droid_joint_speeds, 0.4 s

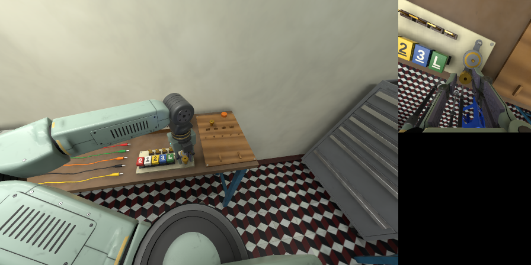R joints -75 109 79 138 70 83 -88, 535 14 49, 0 0 -100, 41 -91 0, 33. Torso joints 595. Base. Head -7 47. Camera 235 -9 516, 68 -8 -73, -12 -99 0

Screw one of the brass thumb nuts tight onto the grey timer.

[-0.01, 0.07, 0.02, -0.01, -0.03, -0.06, -2.14, 0.73, -0.002, 0.000, 0.000, 0.000, 0.00, 0.00]
